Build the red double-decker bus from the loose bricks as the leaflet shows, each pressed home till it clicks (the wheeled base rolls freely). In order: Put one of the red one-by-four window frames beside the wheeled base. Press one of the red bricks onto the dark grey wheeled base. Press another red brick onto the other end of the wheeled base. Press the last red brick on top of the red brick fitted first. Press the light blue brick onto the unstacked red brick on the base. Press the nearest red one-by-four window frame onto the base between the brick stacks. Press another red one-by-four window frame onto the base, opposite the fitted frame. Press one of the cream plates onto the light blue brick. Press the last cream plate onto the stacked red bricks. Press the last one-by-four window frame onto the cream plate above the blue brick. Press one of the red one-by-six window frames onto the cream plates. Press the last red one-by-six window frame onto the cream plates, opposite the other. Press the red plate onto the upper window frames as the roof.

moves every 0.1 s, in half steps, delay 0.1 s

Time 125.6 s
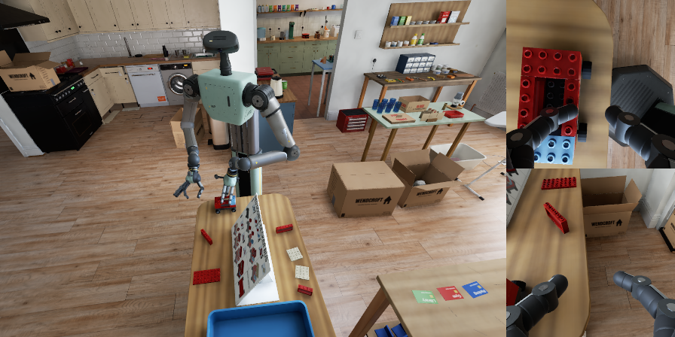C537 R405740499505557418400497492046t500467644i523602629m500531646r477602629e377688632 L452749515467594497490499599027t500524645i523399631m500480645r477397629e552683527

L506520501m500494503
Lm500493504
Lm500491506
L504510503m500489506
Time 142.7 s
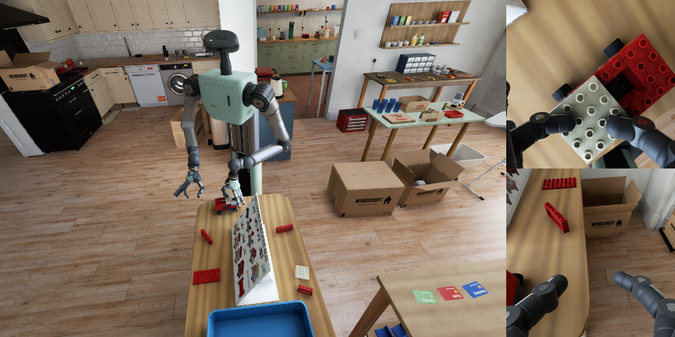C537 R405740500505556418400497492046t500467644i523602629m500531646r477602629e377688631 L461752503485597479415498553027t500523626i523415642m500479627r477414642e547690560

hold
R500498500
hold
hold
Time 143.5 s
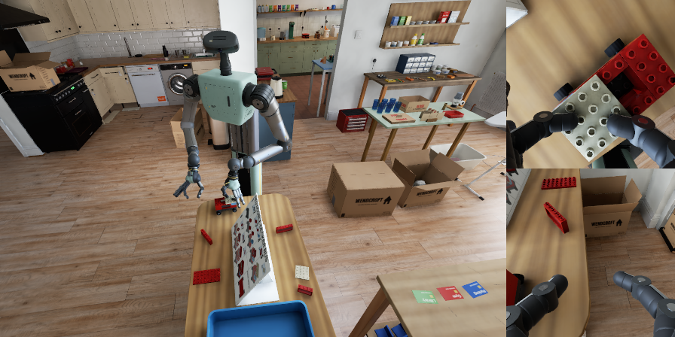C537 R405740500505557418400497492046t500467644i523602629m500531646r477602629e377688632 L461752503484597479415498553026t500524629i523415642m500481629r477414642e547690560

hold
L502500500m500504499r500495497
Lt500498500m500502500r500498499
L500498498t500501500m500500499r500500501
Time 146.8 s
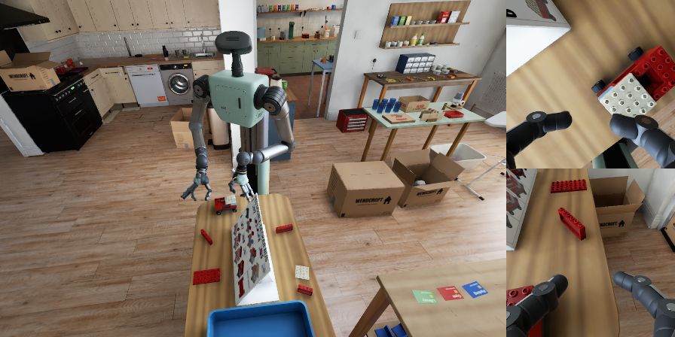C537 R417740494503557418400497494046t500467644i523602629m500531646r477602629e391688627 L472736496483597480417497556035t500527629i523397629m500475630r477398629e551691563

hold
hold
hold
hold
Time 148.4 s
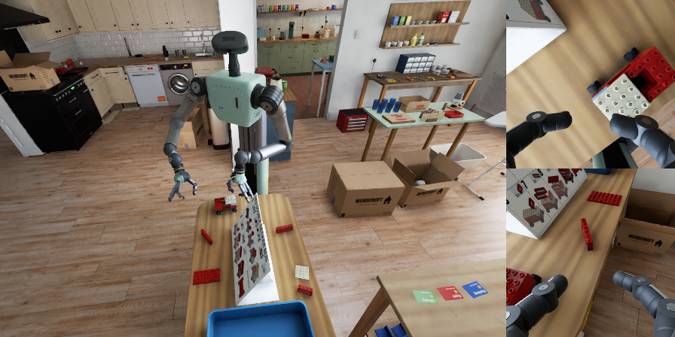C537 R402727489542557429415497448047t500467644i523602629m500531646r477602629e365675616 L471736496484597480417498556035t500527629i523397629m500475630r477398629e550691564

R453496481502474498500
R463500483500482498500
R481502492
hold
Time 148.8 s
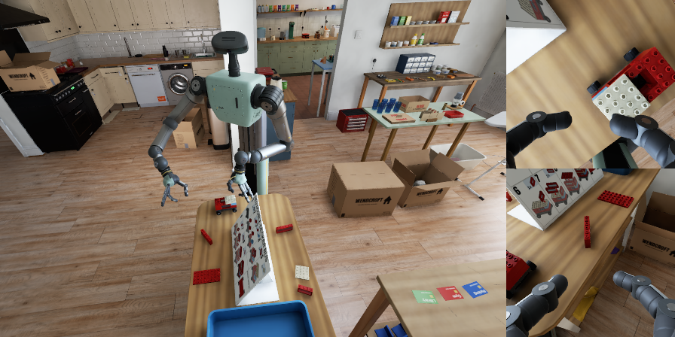C537 R392727485554557438425499434047t500467644i523602629m500531646r477602629e358671604 L471736496484597480417498556035t500527629i523397629m500475630r477398629e550691563

hold
hold
hold
hold
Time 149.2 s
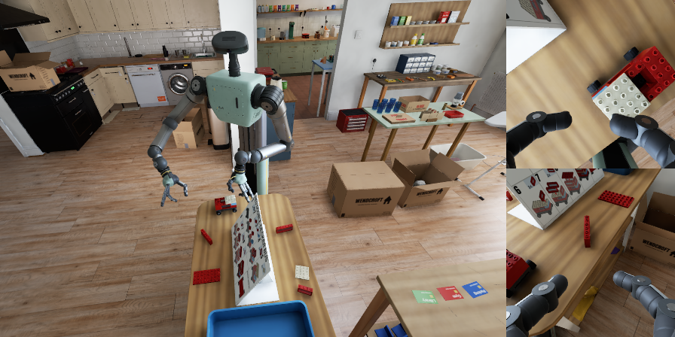C537 R392727485554557438425499434047t500467644i523602629m500531646r477602629e358670603 L471735497484597480417498556035t500527629i523397629m500475630r477398629e550691564

R502500498
hold
R504500501
hold
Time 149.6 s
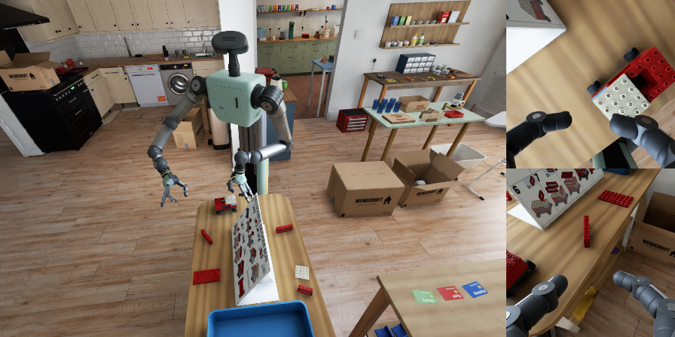C537 R392727485554557438425499434047t500467644i523602629m500531646r477602629e358670603 L471736496484597480417498556035t500527629i523397629m500475630r477398629e550691564

hold
R502498500
R502496500 L502498500
Re494502499 Le491510504
Re490508500 Le486522509
Re491518502 L502498502e481530513
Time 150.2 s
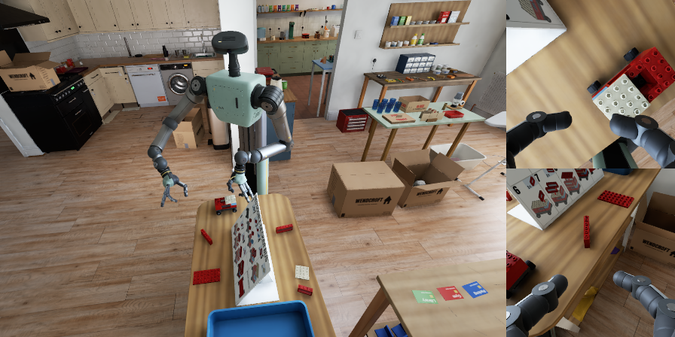C537 R392727485554557438425499434047t500467644i523602629m500531646r477602629e358671603 L471735496484597480417498556035t500527629i523397629m500475630r477398629e550692564

Re491524502 L502496502e477536512
Re492526500 Le478540510
Re490526500 Le476542508
Re490524500 L504500501e478538506
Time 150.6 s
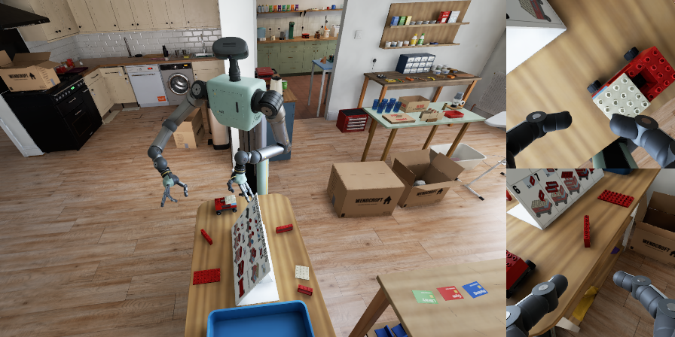C537 R392727485554557438425499434047t500467644i523602629m500531646r477602629e356675604 L471735497484597480417498556035t500527629i523397629m500475630r477398629e546699567

Re492522500 Le481534504
Re494518499 L502500502e485528501
R502500500 Le490518498
hold
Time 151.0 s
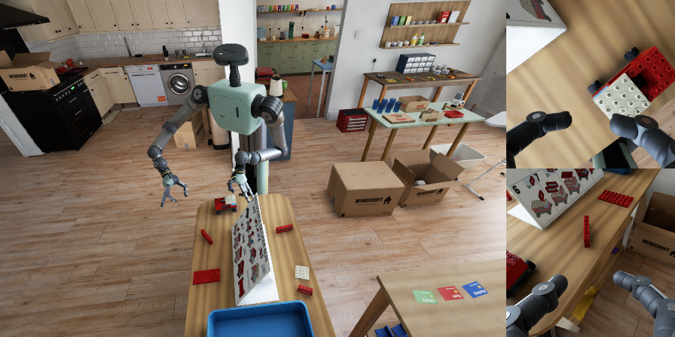C537 R392727485554557438425499434047t500467644i523602629m500531646r477602629e354680604 L471736496484597480417498556035t500527629i523397629m500475630r477398629e542707568

R502498500
hold
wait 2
L502498500
Re498508498 Le490512500
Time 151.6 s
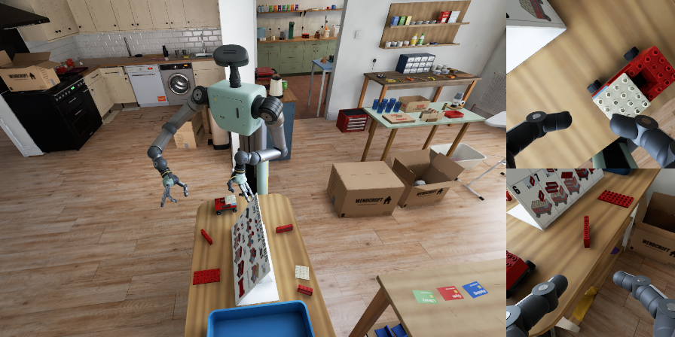C537 R392727485554557438425499434047t500467644i523602629m500531646r477602629e354680604 L471735497484597480417498556035t500527629i523397629m500475630r477398629e541707568

R502496500e494514499 Le486524499
Re492520498 Le482534499
Re492522498 L504498503e478538496
Re492524498 Le478540496
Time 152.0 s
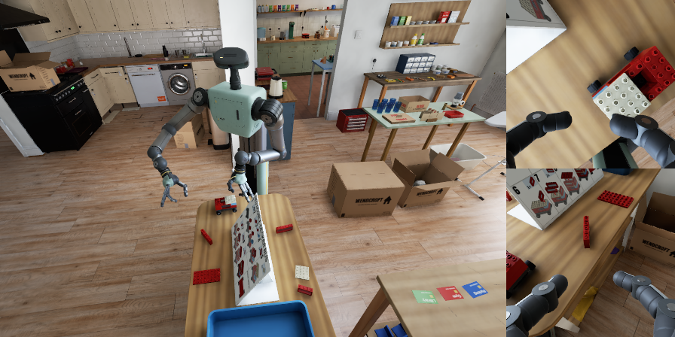C537 R392727485554557438425499434047t500467644i523602629m500531646r477602629e353683604 L471735496484597480417497556035t500527629i523397629m500475630r477398629e539711568

R502498502e492522498 Le479536494
Re494518497 L502500500e483528493
R504500501 L502502500e489518494
Le494508497
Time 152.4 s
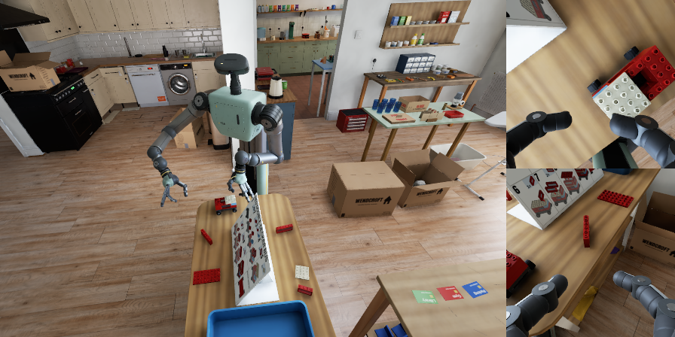C537 R392727485554557438425499434047t500467644i523602629m500531646r477602629e352688604 L471735497484597480417497556035t500527629i523397629m500475630r477398629e535719567

hold
R502498500
hold
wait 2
Le513502486
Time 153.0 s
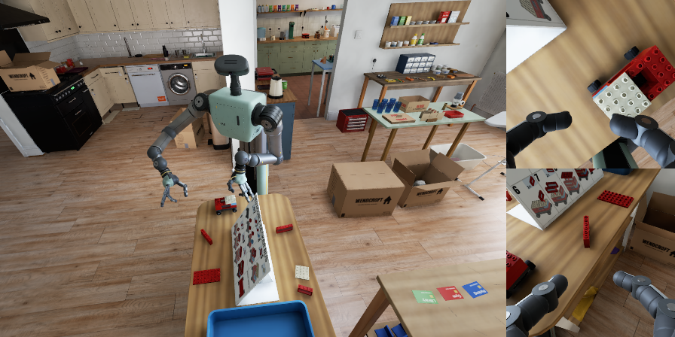C537 R392727485554557438425499434047t500467644i523602629m500531646r477602629e352688604 L471736496484597480417497556035t500527629i523397629m500475630r477398629e535720567

Le525502474
Le530502469
L510510500500504500500
L525528499500512500500
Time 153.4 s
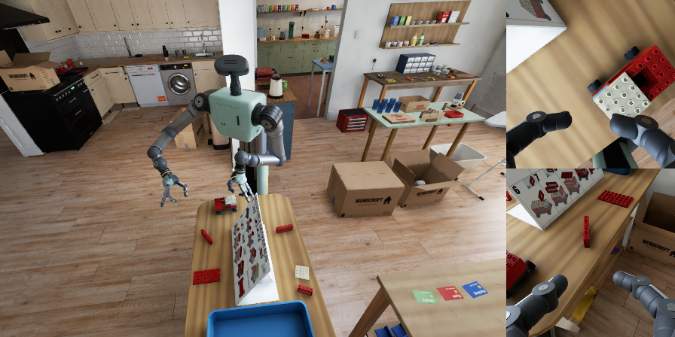C537 R392727485554557438425499434047t500467644i523602629m500531646r477602629e352688604 L471736496484597480417498556035t500527629i523397629m500475630r477398629e540720563

L544548496500520500500
L567560493501524496500
L585560490503526493500
L594552490506524491500e443482562
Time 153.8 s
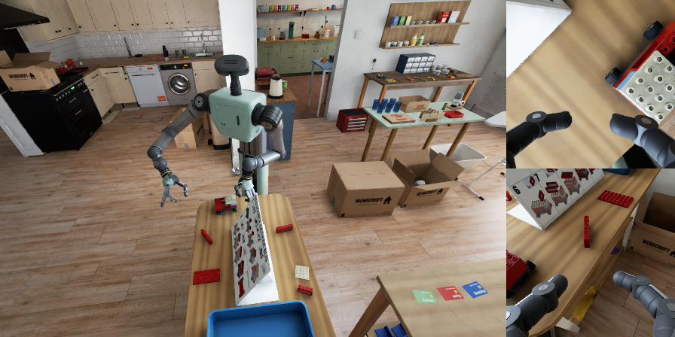C537 R392727485554557438425499434047t500467644i523602629m500531646r477602629e352688604 L483747495482597484427498568035t500527629i523397629m500475630r477398629e540716575

L600544491506522489500e469492525
L604534490507524487500e503502493
L606522488509524485500e515510476
L609514484507526483500e510512471
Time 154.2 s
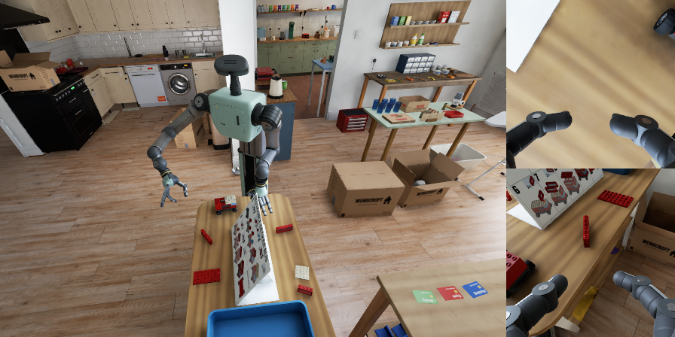C537 R392727485554557438425499434047t500467644i523602629m500531646r477602629e352688604 L504756494486599493440498580035t500527629i523397629m500475630r477398629e531714584

L607508484507528483500e510512469
R502498502 L603502481507530483500e515514464
L598498478505532485500e522514461
L591494473505534487500e518514459
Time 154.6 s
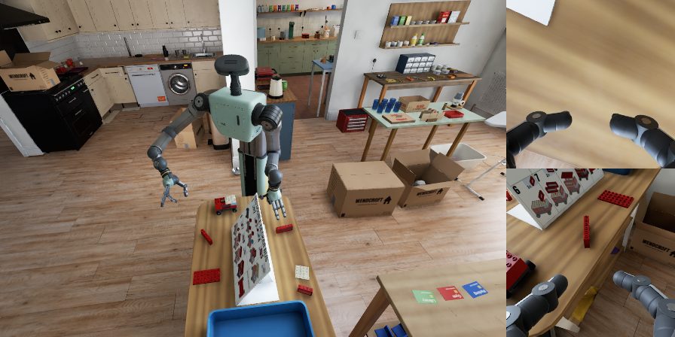C537 R392727485554557438425499434047t500467644i523602629m500531646r477602629e352688604 L526757490496600500459498591035t500527629i523397629m500475630r477398629e532717578

L577494470504536489500e508512459
L568494464502536488500e508512457
L559494460500536490500e513512456
L551492457499536494500e511510453
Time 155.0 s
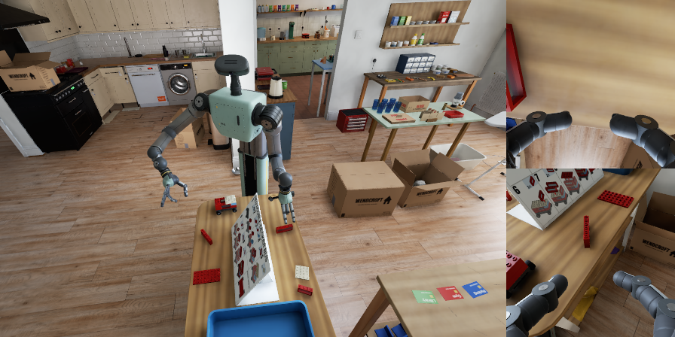C537 R392727485554557438425499434047t500467644i523602629m500531646r477602629e352688604 L543756483504600502485498599035t500527629i523397629m500475630r477398629e534720569

L544492453499536496500e508510449
L539492448501538496500e505508444
L533494443501538496500e502508439
L528494438498536498500
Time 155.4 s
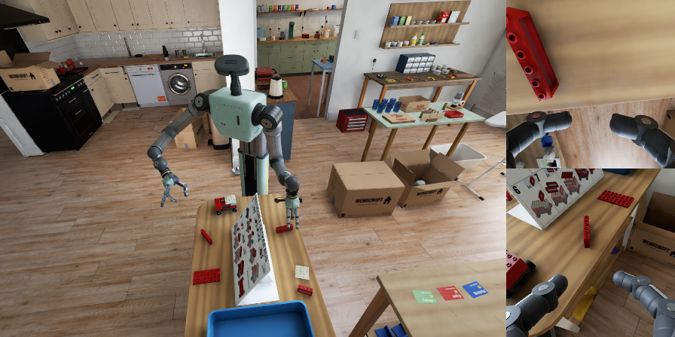C537 R392727485554557438425499434047t500467644i523602629m500531646r477602629e352688604 L552755472507600501513498599035t500527629i523397629m500475630r477398629e535722557

L521496433498536500500
L518494426500536500500
L516494419500536500500
L513494411500536500500
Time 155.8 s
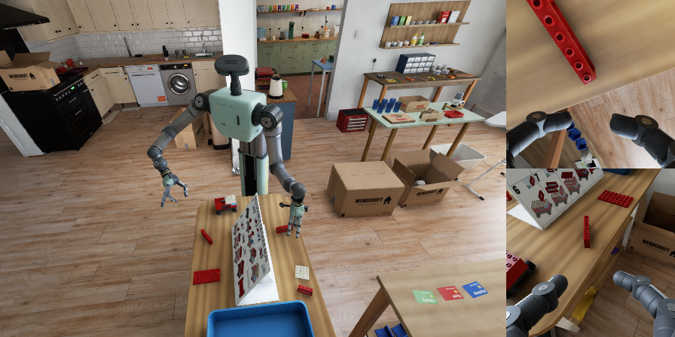C537 R392727485554557438425499434047t500467644i523602629m500531646r477602629e352688604 L556754456506600499540498592035t500527629i523397629m500475630r477398629e534723542

L508496404500536502500
L505496399502536502500
L502496396502532502500
L500496396500528502500
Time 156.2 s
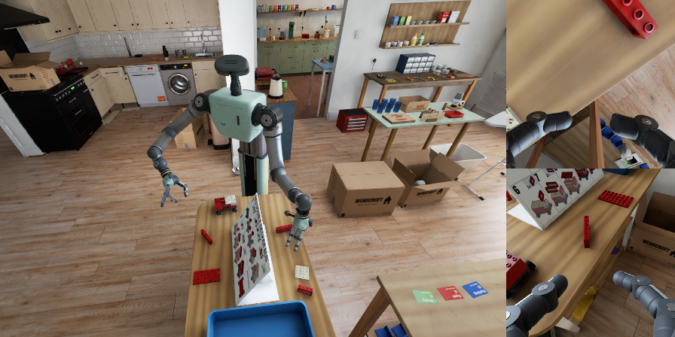C537 R392727485554557438425499434047t500467644i523602629m500531646r477602629e352688604 L557754434504600499563498578035t500527629i523397629m500475630r477398629e534720521

L498496396500526502500
L496498395500524502500
L494502395500520502500
L492506395500518500500
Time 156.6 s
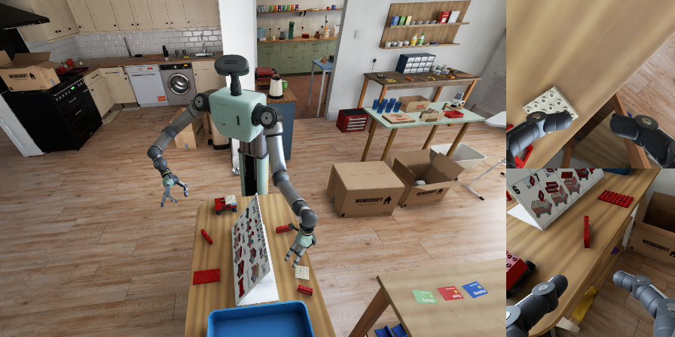C537 R392727485554557438425499434047t500467644i523602629m500531646r477602629e352688604 L556754411501600500577499564035t500527629i523397629m500475630r477398629e535710500

L493512411500514500500
L495522442
L497520471498502502500
hold
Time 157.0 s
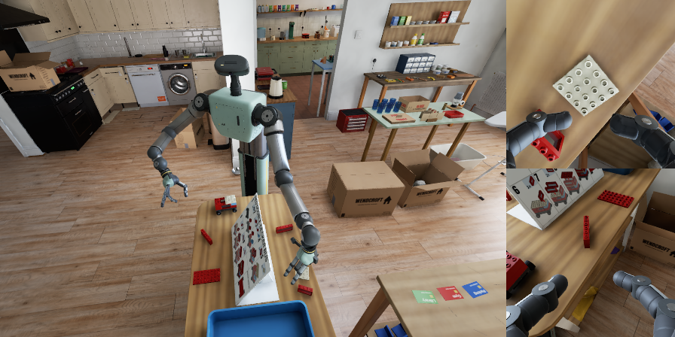C537 R392727485554557438425499434047t500467644i523602629m500531646r477602629e352688604 L555758394501600501582498558035t500527629i523397629m500475630r477398629e537696483

hold
L499498504
hold
L495512505
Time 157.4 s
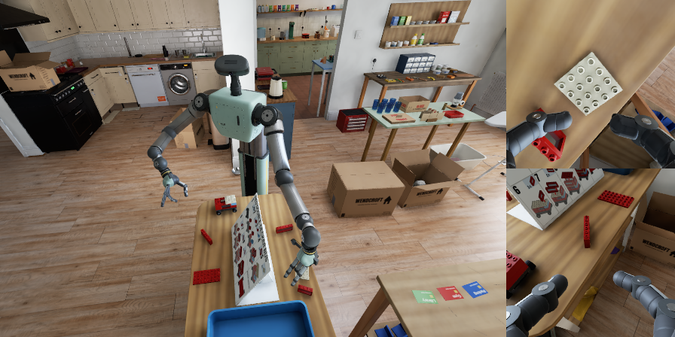C537 R392727485554557438425499434047t500467644i523602629m500531646r477602629e352688604 L555759394501600500582499557035t500527629i523397629m500475630r477398629e538695482

L489532512500502500500
L489542514
L492538511
L497528506
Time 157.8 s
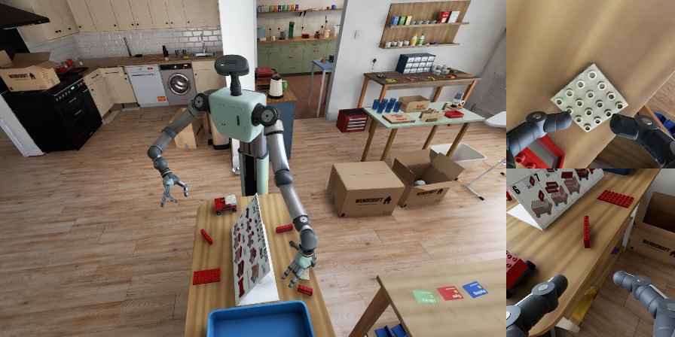C537 R392727485554557438425499434047t500467644i523602629m500531646r477602629e352688604 L553766395501600500582499557035t500527629i523397629m500475630r477398629e537696483

L499518504
L500508502
hold
hold
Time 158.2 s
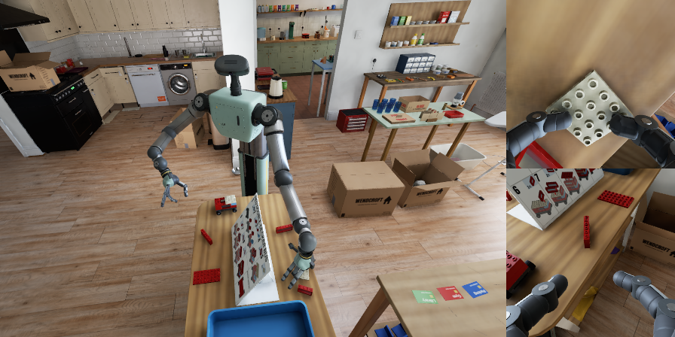C537 R392727485554557438425499434047t500467644i523602629m500531646r477602629e352688604 L553770396501600500582499557035t500527629i523397629m500475630r477398629e537696483

L502504502498502502500t500498500m500502500
L502506502t500495500m500505500
L501506504500500502500
Lt500497501m500505500
Lt500498501m500500501
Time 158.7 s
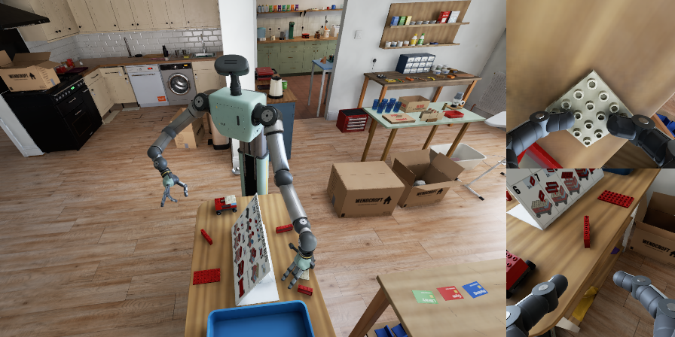C537 R392727485554557438425499434047t500467644i523602629m500531646r477602629e352688604 L553770396500600499583500556028t500523628i523397629m500478631r477398629e537696483

Lt500498501m500499500
Lt500498501m500499500
Lt500501500i500501501m500504498r500501501
Lt500501500i500505505m500507497r500506505
Lt500501500i500506505
Lt500499500i500506505r500506505
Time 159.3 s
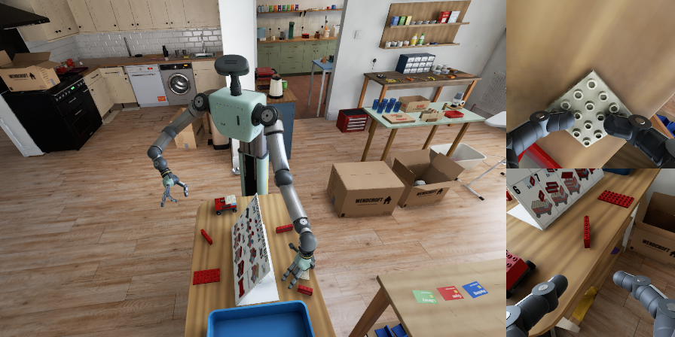C537 R392727485554557438425499434047t500467644i523602629m500531646r477602629e352688604 L553770396500600500583500556026t500522628i523398630m500478631r477399630e537696483

Li500506505m500506498r500506505
Li500503502r500506505
Li500502501r500507505
L501500504r500504503
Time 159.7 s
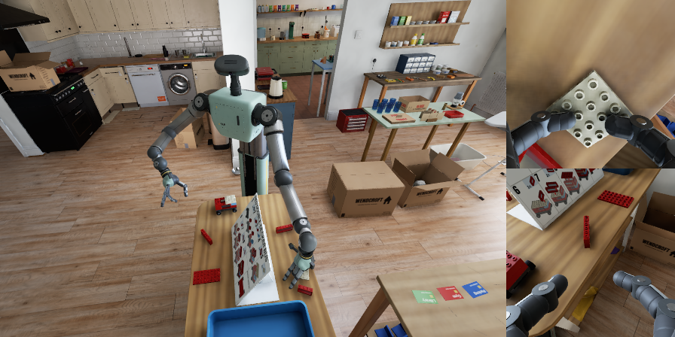C537 R392727485554557438425499434047t500467644i523602629m500531646r477602629e352688604 L553770395500600500583500556026t500522627i523407637m500479630r477406636e537696483

L501494504i500503502r500501501
L501488504i500505503r500501500
L502480502t500497499i500506503m500506498r500500499
L500474502
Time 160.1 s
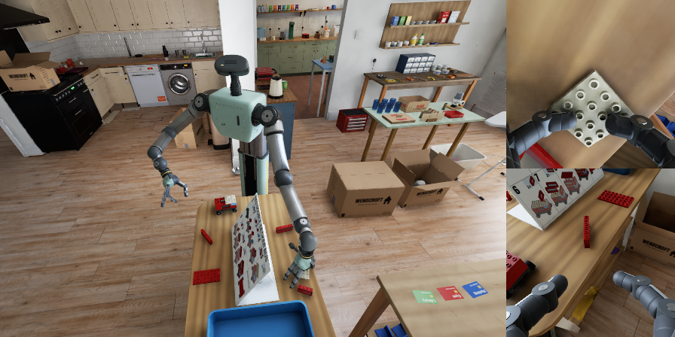C537 R392727485554557438425499434047t500467644i523602629m500531646r477602629e352688604 L553769396500600500583500556026t500523628i523410639m500480631r477409639e537697483

L499470504i500504502
L499466504i500504502
L500460502
L500462502
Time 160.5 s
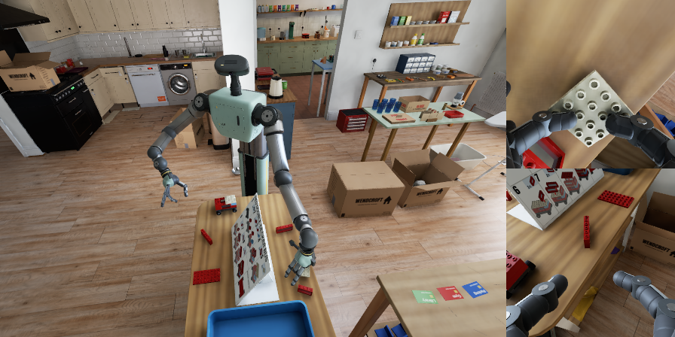C537 R392727485554557438425499434047t500467644i523602629m500531646r477602629e352688604 L553763396500600500583500556026t500523629i523416642m500480631r477414642e537698484

L499472504
L499484504
hold
hold
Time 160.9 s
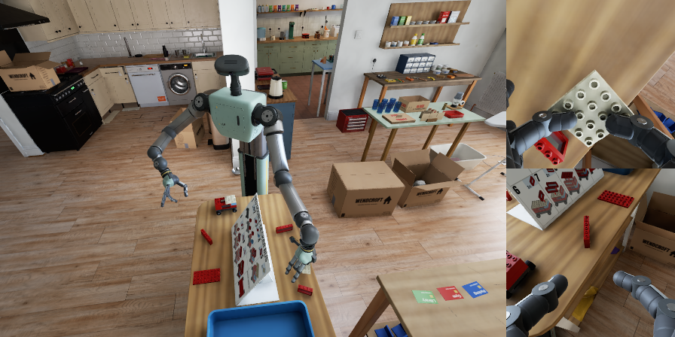C537 R392727485554557438425499434047t500467644i523602629m500531646r477602629e352688604 L553758396500600500583501556026t500523629i523418643m500480631r477414642e536698484

hold
hold
hold
L500496502
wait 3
R500494502 L500494502
R500484502e501486496 L500482502e498484498
R500470502e501468496 L500466502e498466498
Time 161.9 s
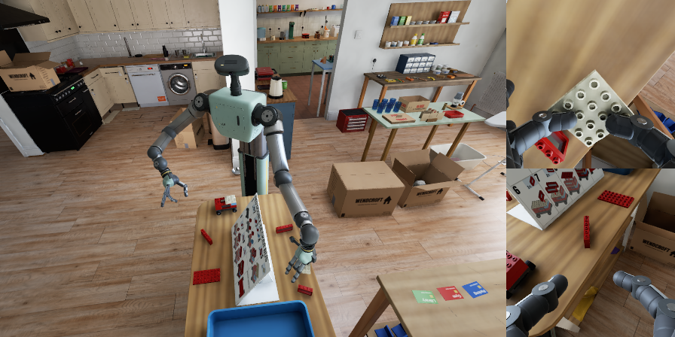C537 R392727485554557438425499434047t500467644i523602629m500531646r477602629e351688604 L553757396500600500583501556026t500523629i523418643m500480631r477414642e536698484

R501454504e501458496 L499454504e498454498
R501446504e499454496 L499446504e500454498
R501448504e499456496 L499448504e501456496
R500456502e499458494 L502454502e501456496
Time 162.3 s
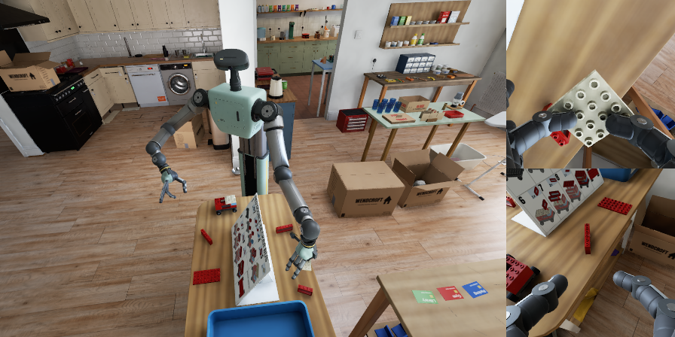C537 R393718485554557438425499434047t500467644i523602629m500531646r477602629e351680604 L553748396500600500583501556026t500523629i523418643m500480631r477414642e536690484

R500462502e501462494 L500460502e499456496
R500460502e501462496 L500460502e499456496
R500458502e501460496 L500458502e500456498
R499458504e501460496 L500456502e500456498
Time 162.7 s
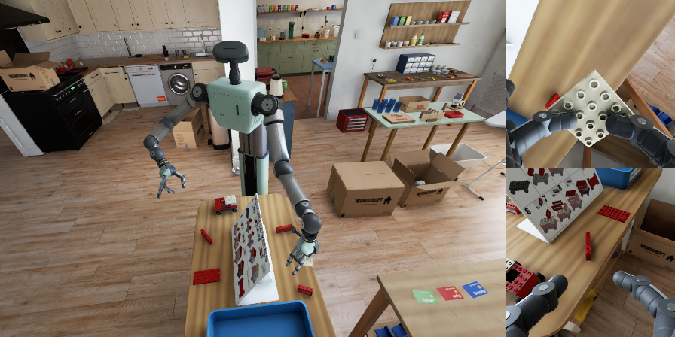C537 R392709485554557438425499434047t500467644i523602629m500531646r477602629e351671604 L553739395500600500583501556026t500523629i523418643m500480631r477414642e536681484

R501462504e501460496 L501460504t500496498m500505499e500456498
R501474504e503466496 L499474504e500460498
hold
L500496502
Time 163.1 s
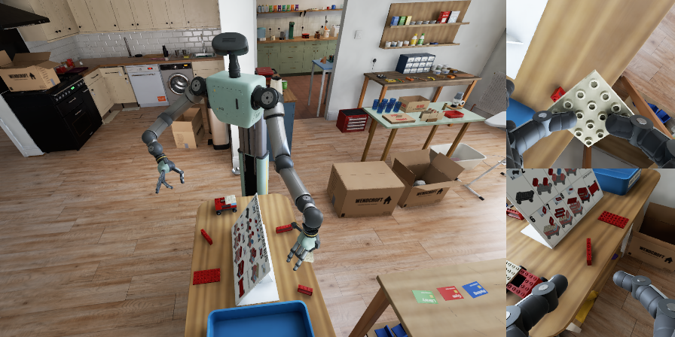C537 R392701485554557438425499434047t500467644i523602629m500531646r477602629e351662604 L553731396500600500583501556026t500523628i523418643m500480631r477414642e536672484

hold
hold
hold
L491490527494502497500
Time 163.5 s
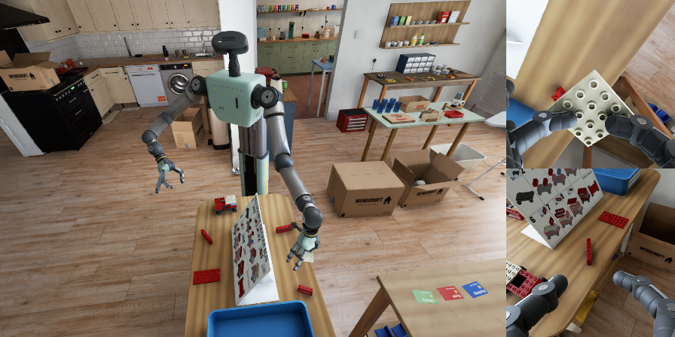C537 R392701485554557438425499434047t500467644i523602629m500531646r477602629e351662604 L553731395500600500583500556026t500523628i523418643m500480632r477414642e536672484

R500498502 L481486553489504494500
L472486580486504489500
L467488597484504489500
L465494607484502489500
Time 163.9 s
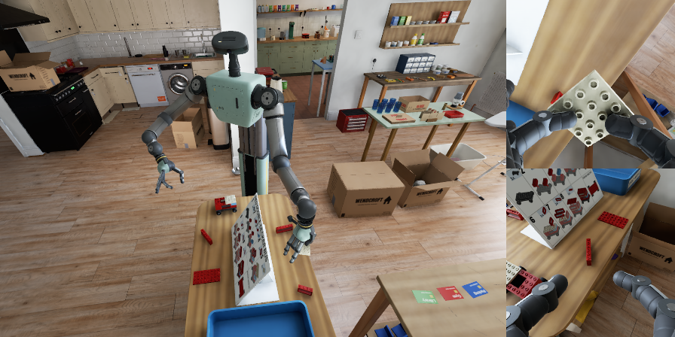C537 R392701485554557438425499434047t500467644i523602629m500531646r477602629e351662604 L550729405504600492584501554026t500523628i523418643m500480632r477414642e533683497

L469500610484500489500
L471506608486498489500
L471510608487496491500
L471512606489496494500
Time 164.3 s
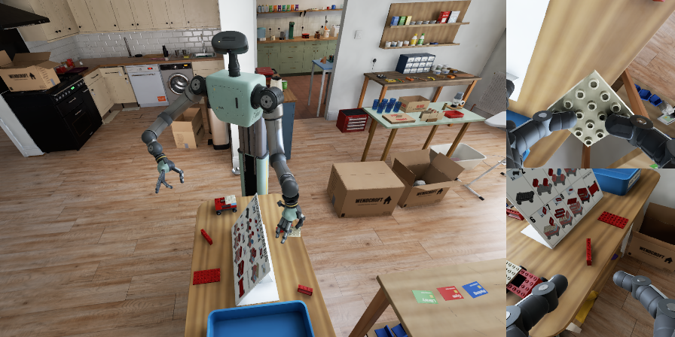C537 R392701485554557438425499434047t500467644i523602629m500531646r477602629e351662604 L543729428513597480584500554026t500523628i523418643m500480632r477414642e534695526

L470514604491494494500
L466516603493490495500
L464518601496488497500
L460520600498486500500e596460553
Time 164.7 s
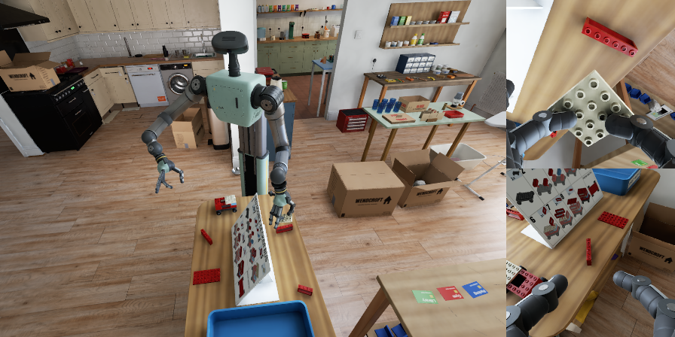C537 R392701485554557438425499434047t500467644i523602629m500531646r477602629e351662604 L537732451520594474581500559026t500523628i523418643m500480632r477414642e546694552

L455520597500486502500e597454527
L449520594504484503500
L442518591505482505500
L437516585505482505500
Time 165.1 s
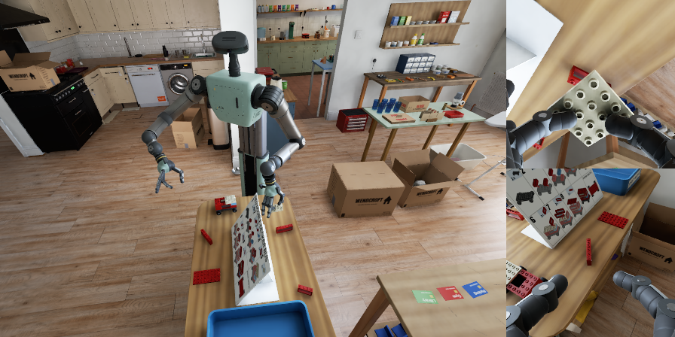C537 R392701485554557438425499434047t500467644i523602629m500531646r477602629e351662604 L527736472523594475574500568026t500523628i523418643m500480632r477414642e568684558

L429514582507482507500
L423510573508482510500
L416506565508484510500
L409504558508486510500
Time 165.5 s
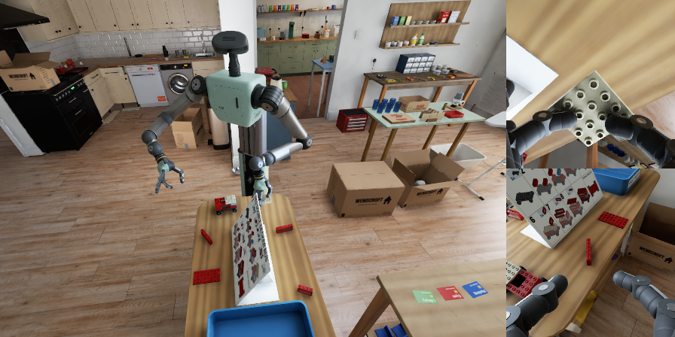C537 R392701485554557438425499434047t500467644i523602629m500531646r477602629e351662604 L512739490522596482564500577026t500523628i523418643m500480632r477414642e574681551

L407504549508486510500
L403502540510488512500
L400500534510490512500
L397498525508492512500
